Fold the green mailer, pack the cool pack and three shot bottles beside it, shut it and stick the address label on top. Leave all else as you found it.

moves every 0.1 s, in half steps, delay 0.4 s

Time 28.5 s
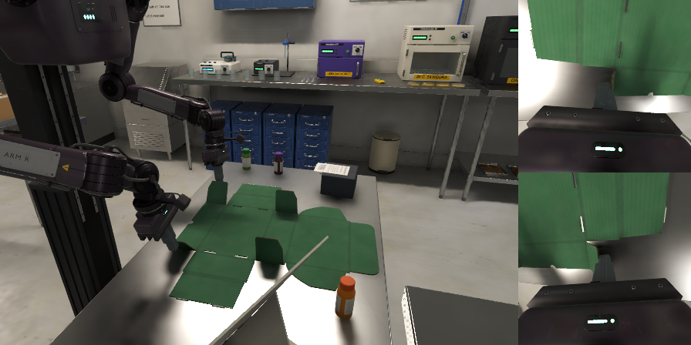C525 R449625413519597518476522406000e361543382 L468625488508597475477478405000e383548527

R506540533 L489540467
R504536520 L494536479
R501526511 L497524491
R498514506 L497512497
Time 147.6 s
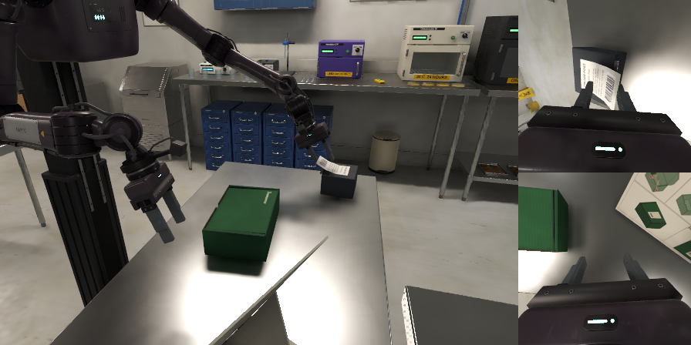C525 R458597388536593489495490401070e358550424 L559612510547587483419550530042e464523557

L497498501500500500460
hold
L497498501500500500468
hold
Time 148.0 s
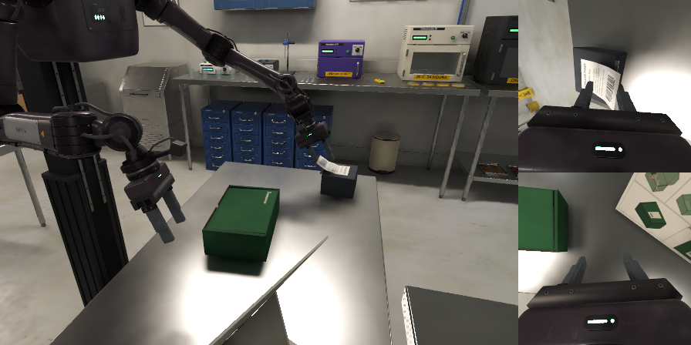C525 R458597388536593489495490401070e358550424 L559612510547587483419550530042e464523557

hold
L496496499
L496492499
L499476497
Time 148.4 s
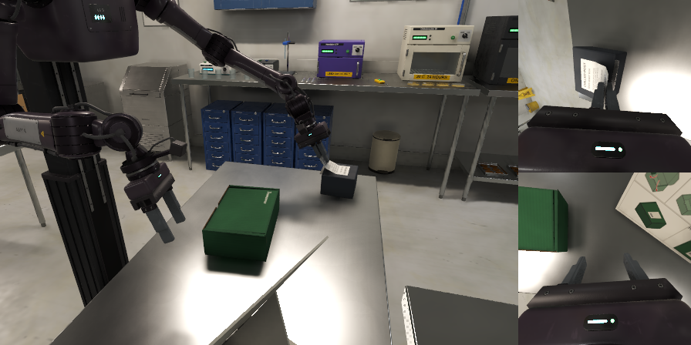C525 R458597388536593489495490401070e358550424 L559612510547587483419550530000e464523557

L503458497
L512452495
L516454495
L517454493
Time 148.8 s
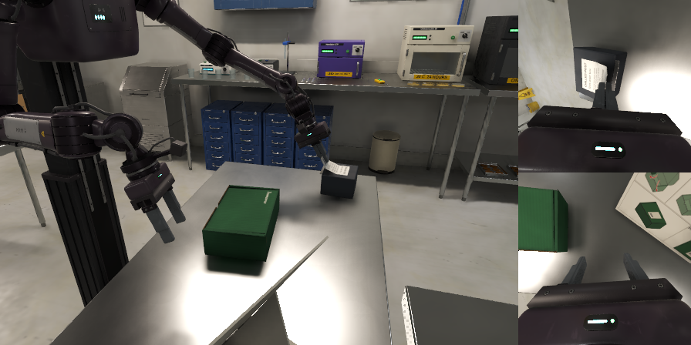C525 R458597388536593489495490401070e358550424 L559612510547587483419550530000e464523557

L517452493
L508452496
L500448500
L493448502
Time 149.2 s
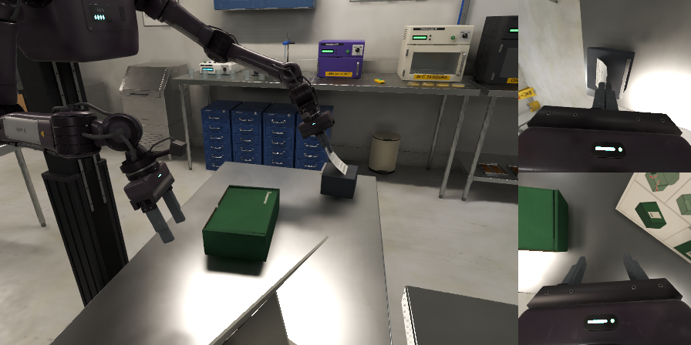C525 R458597388536593489495490401070e358550424 L562602508547587483419550530000e466520559

L493452502
L494472500
L497490501
hold
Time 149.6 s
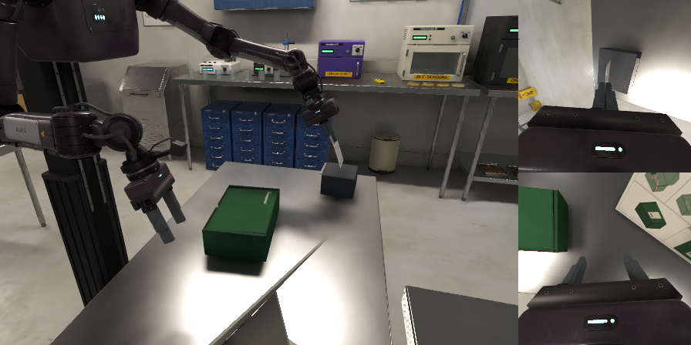C525 R458597387536593489495490401070e358550424 L564591508547587483419550530000e468517560

hold
L496498499
hold
hold
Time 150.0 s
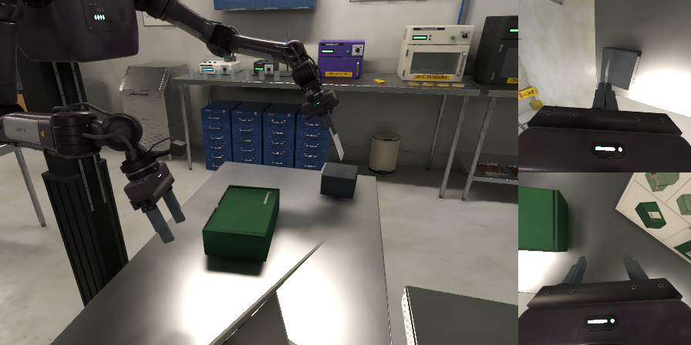C525 R458597388536593489495490401070e358550424 L563586508547587483419550530000e468516562

L496498501
hold
hold
hold
L449500476485496508500
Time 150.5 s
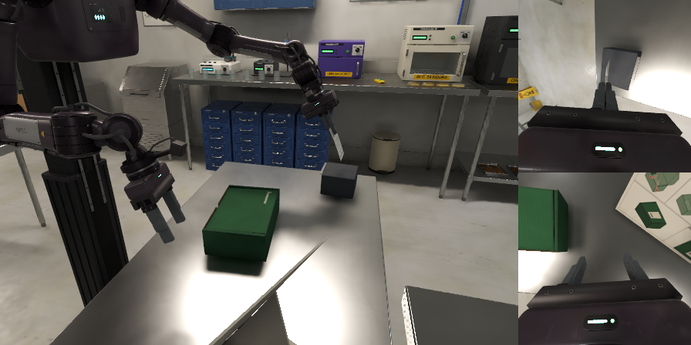C525 R458597388536593489495490401070e358550424 L563586508547587483419550530000e468516562

L402502452470494516500
L385502447467494519500
L387500446467494519500
L390502442467494517500
R504500501500496500491 L395504440471494514500
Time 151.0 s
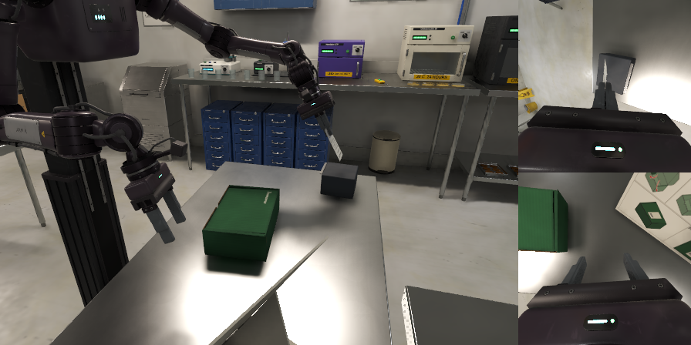C525 R458597388536593489495490401070e358550424 L559586506545587479417549527000e466517564

R522504515496474492500 L403508434480494504500
R542506532492452485481 L413510431491494495500
R549508538493442483500 L423512424500494485500e473526492
R551506539493440481490 L435514421510492476500e482528478
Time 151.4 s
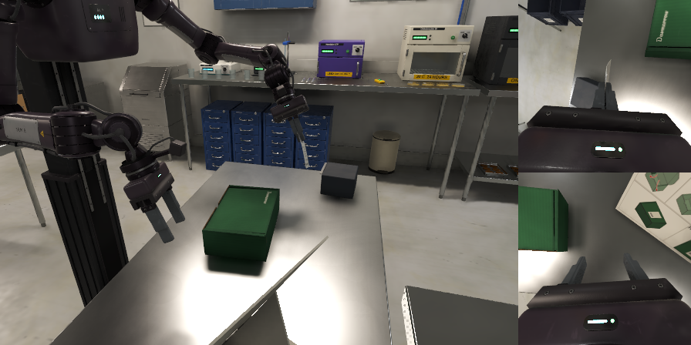C525 R458597388536593489495490401070e358550424 L532587492534584458409541509000e455523573

R550506541493440481500 L440516418515492471500e491532463
R548506540493442483490 L444516419516490469500e505528451
R546506542493444483500 L445514422516490469500e529518436
R544506541493444483491 L447514427518490470500e550506415
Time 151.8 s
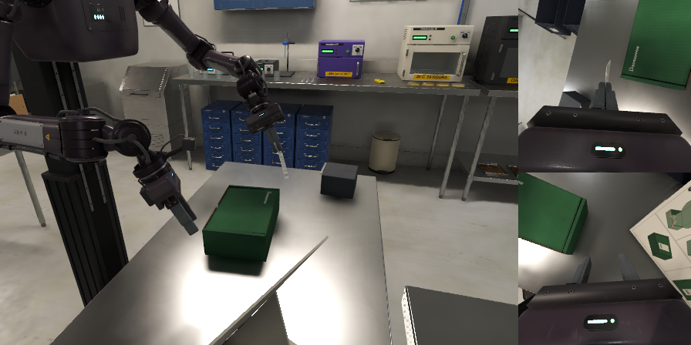C525 R467598395547588500529484406044e358549416 L514590477541580456412547503000e447529575

R544506541493444483500 L448514431518490470500e562494389
R544506541493442481490 L448514431517492472500e561486366
R544506541493442481500 L451516436515492473500e540486360
R544506541491442482494 L457518444512492476500
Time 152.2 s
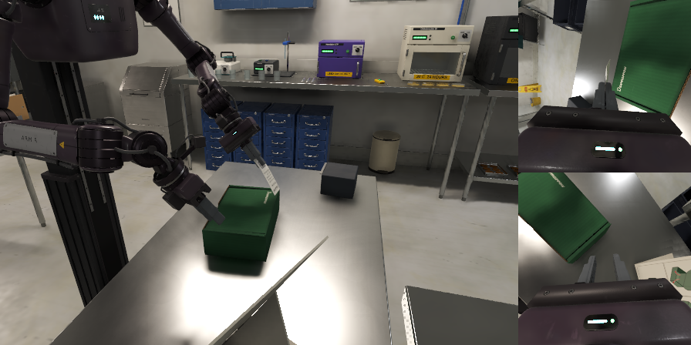C525 R478600403554582518564473428025e364548408 L502594459561573469424565505000e448534564

R544506547491442482500 L465528464509494484500
R541510551493444483495 L474542483505498491500
R536518559493456487500 L477548499501500496500
R528528565494472492500 L477546505
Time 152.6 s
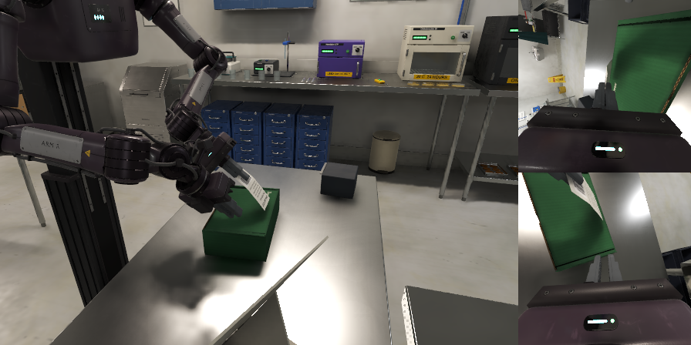C525 R489602412553576537584460463006e375546400 L491597444577562482439579509000e460532537

R516534562497486495500 L479542508500500500500
R509536553 L480540504
R502534532 L489526503
R500532513 L495508503500500500513
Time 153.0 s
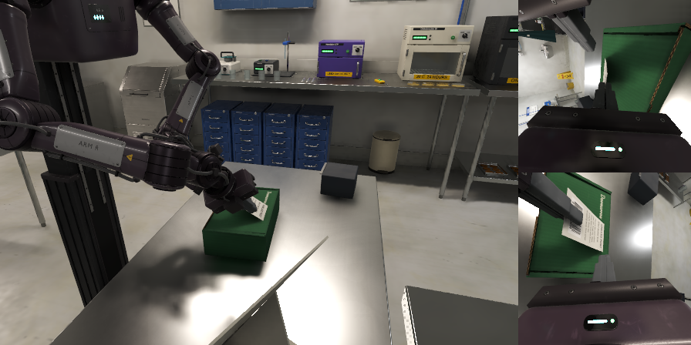C525 R498606424544573552586449498000e392543397 L486606440581557485444582511000e456534522

R499522504
hold
L497500501
hold
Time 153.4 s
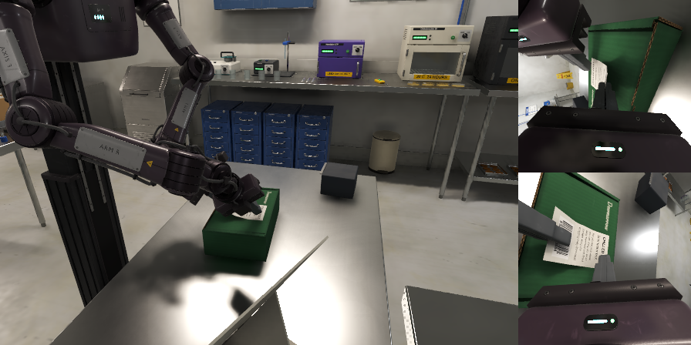C525 R500614433543573553585448502000e397543402 L483614440581557485444582511000e451537520

L499498502
hold
hold
hold
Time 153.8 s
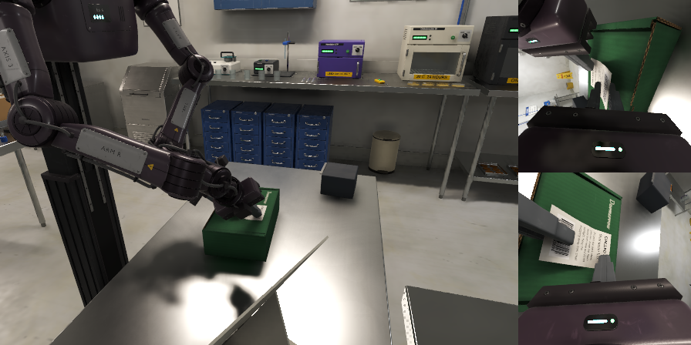C525 R500615433544573553585448502000e398543402 L483614440581557486444582511013e450537520

hold
hold
L503498505
L505500506
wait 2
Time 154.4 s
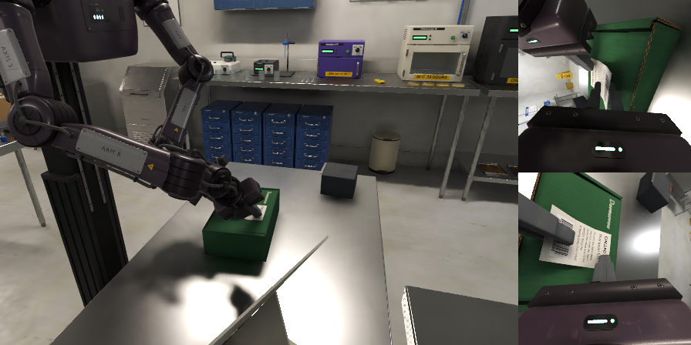C525 R500615433544573553585448502000e398543402 L483614440581557486444582511013e450537520

hold
L477496505
L457494510
L453494510
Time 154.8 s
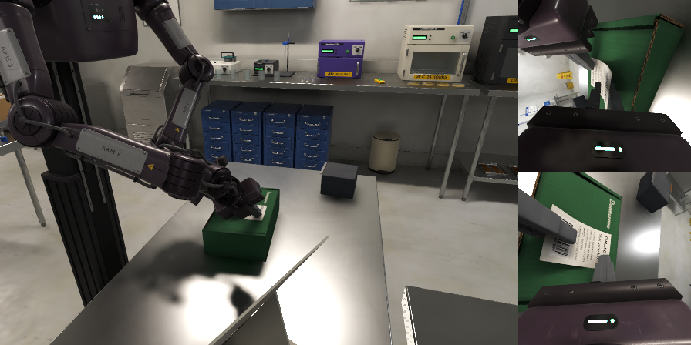C525 R500615433544573553585448502000e398543402 L484614441581557486444582511013e451537520

L461494511501500504500
L479488506503500518500
R497500501 L501482503505500531504
R499488497 L519480500507500538500e490518570
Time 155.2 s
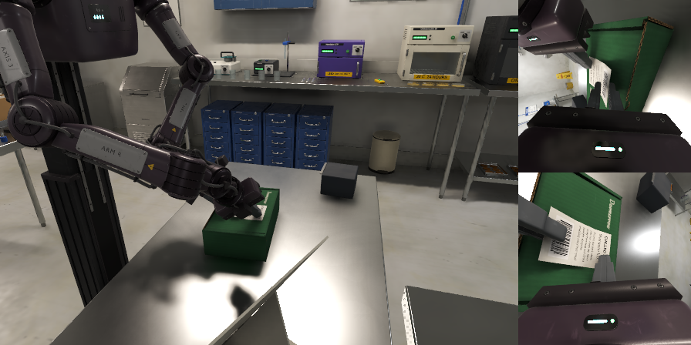C525 R500615433544573553585448502000e398543402 L479613442581557485444582511013e451537520

R496472492e496502499 L530478499506500540500e474524563
R494462486 L535480496506500542505e454530540
R489462474 L539488496506500542500e437534506
R488464458500500500510 L541498496508500540500
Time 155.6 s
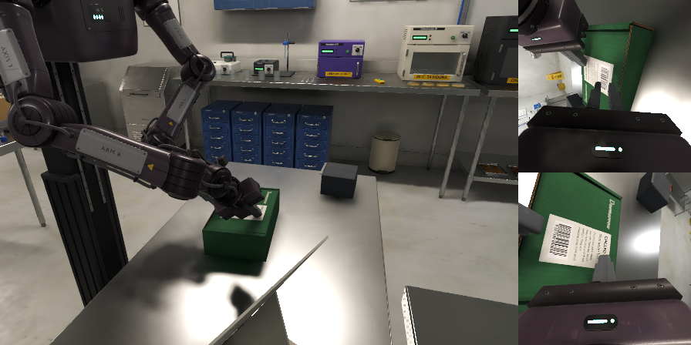C525 R500615433544572553585448501000e398543402 L474611442573567487434574513013e451538526

R478466445 L550510495510500543500
R464464434 L561520492508500549500
R468474450 L542520494504500539500
R483488480 L511508497501500517500e514486462
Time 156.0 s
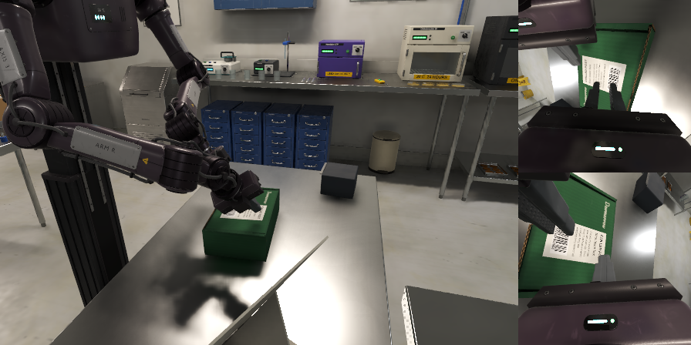C525 R499609429544573553585448501000e395543400 L482608441548587491414549516018e442544534

Le523490495
Le525490501
R485494493500500500515 L511502504501500504500
R459484464 L530514499505500518500e540464446
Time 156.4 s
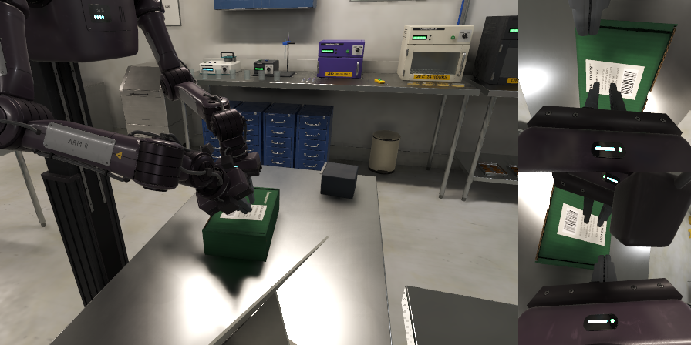C525 R493602416544573553585448501008e390541394 L493612439517598497403518519018e435545517

R439478441500500500516 L526524491505500525500e544452434
R432476437 L511528493502500515500
R431474440500500500516e447474456 L500526500
R431472445e447464448
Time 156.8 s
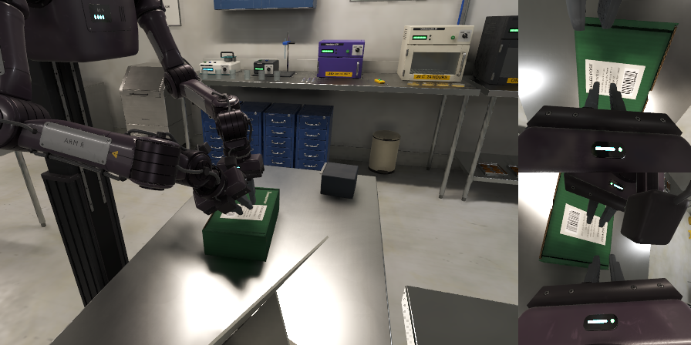C525 R492601416543573553585448501024e389541393 L494612440515599497403515519018e439543516

R433474445500498500516e448456446 L493500508
R436476442e448446444 L489484509
R448480452e458446453 L479474508
R471488478e482470476 L459480510
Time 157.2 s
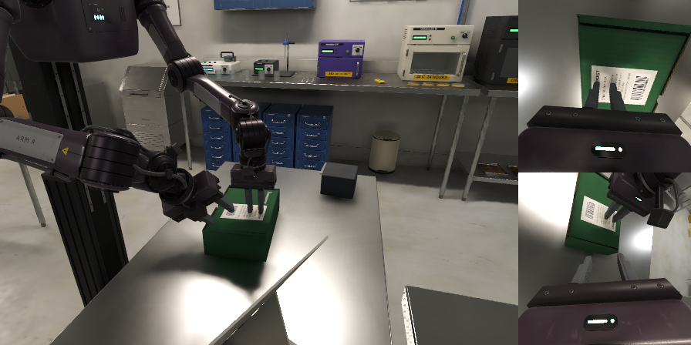C525 R478596402544573553585448501054e376538385 L498617438503600500402503519019e445536507

L447494515
L447504515
L459512510
L477526507
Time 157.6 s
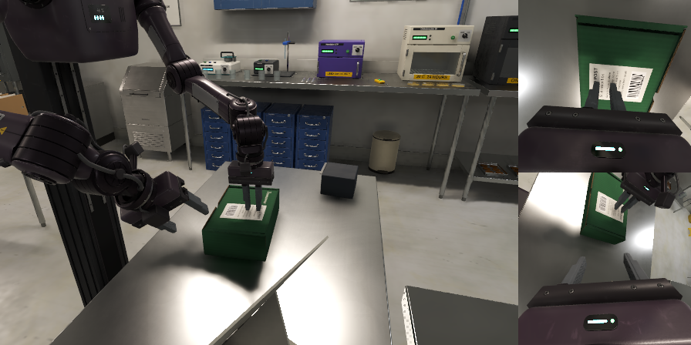C525 R464591389543573553585448501070e364527374 L496615439503600499402503519018e442539509

L489526503
L495514503
L495496503
R499498502 L494468505
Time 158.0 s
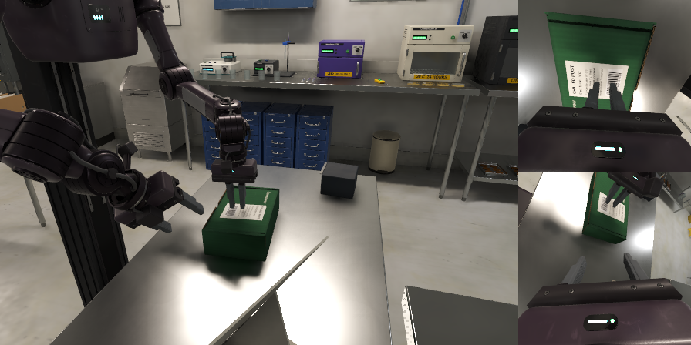C525 R463591389543573553585448502070e364526373 L485615441504600499402504519018e435544515

L490444512499500497509
L481442528498500493500
L469450545499500491523
L461454559498500487500
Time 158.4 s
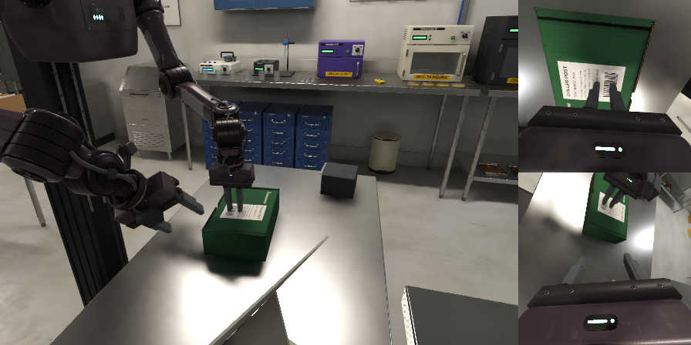C525 R463591389543573553586448502070e364526373 L484618442503600500402503519018e435544515

L456456566497500484525
L453456569497500484500
L454456567498500485515
L456458568498500485500
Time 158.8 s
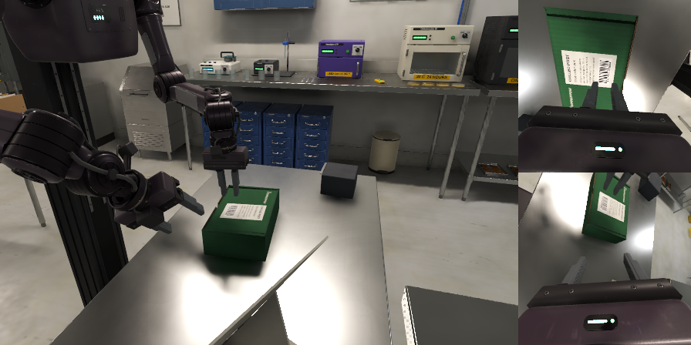C525 R463591389543573553585448502070e364526373 L480606446508600499402508519031e427548522

L464466556498500487500
L480482529
hold
L500500500
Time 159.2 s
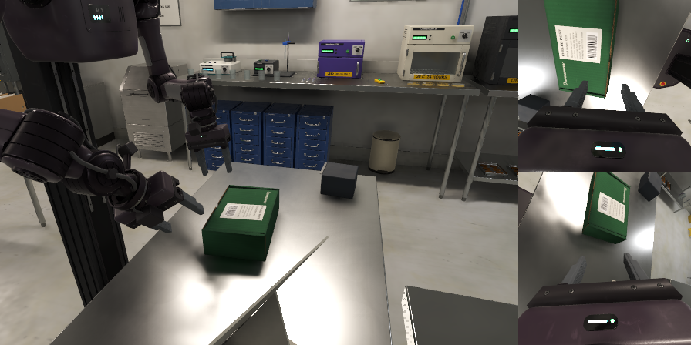C525 R463591389543573553586448502070e364526373 L470596461520598496404520519070e417551540

hold
hold
hold
R498496506 L496500507
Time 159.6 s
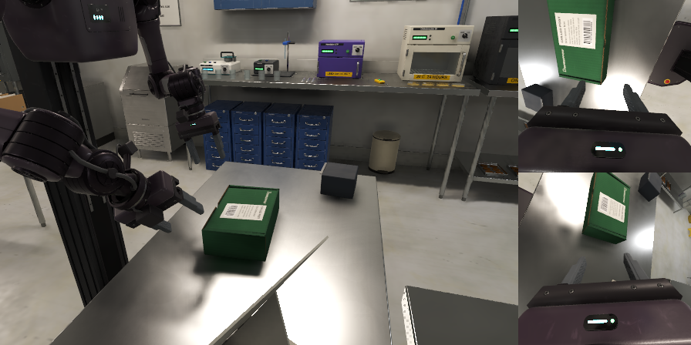C525 R463591389543573553586448502070e364526373 L465592468526597495405526518070e415550550

hold
R499498504
hold
hold
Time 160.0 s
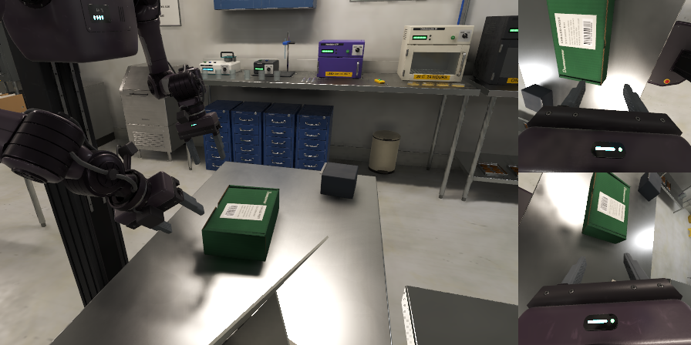C525 R463591389543573553586448502070e364526373 L465592467525597495405526518070e415550549

hold
hold
hold
hold
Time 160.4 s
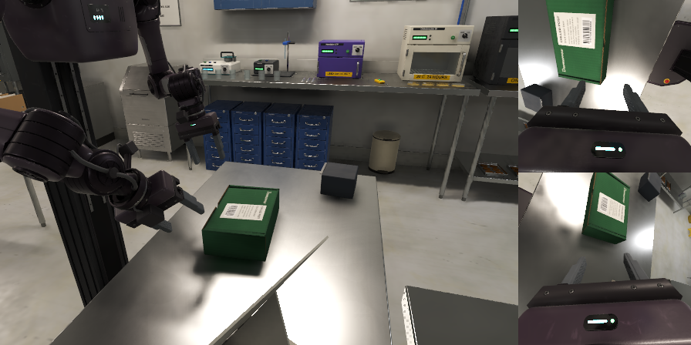C525 R463591389543573553586448502070e364526373 L465592468525597495405526519070e415550550

hold
hold
hold
hold
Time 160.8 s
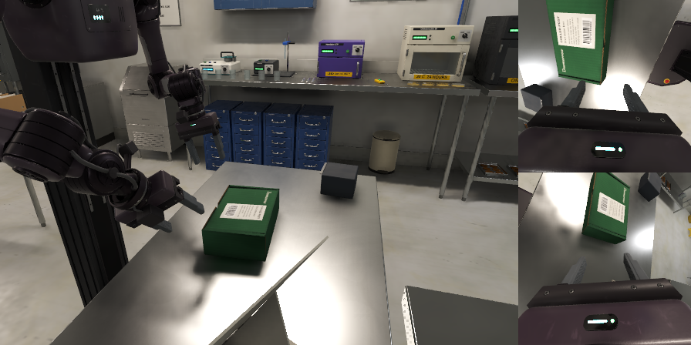C525 R463591389543573553586448502070e364526373 L465592468525597495405526519070e415550550

hold
hold
hold
hold
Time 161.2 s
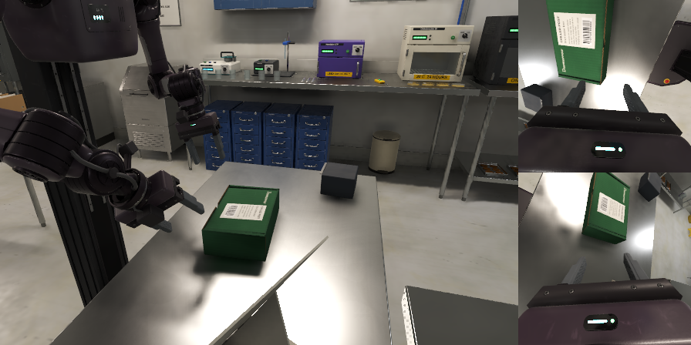C525 R463591389543573553586448502070e364526373 L465592468525597495405526519070e415550550

done
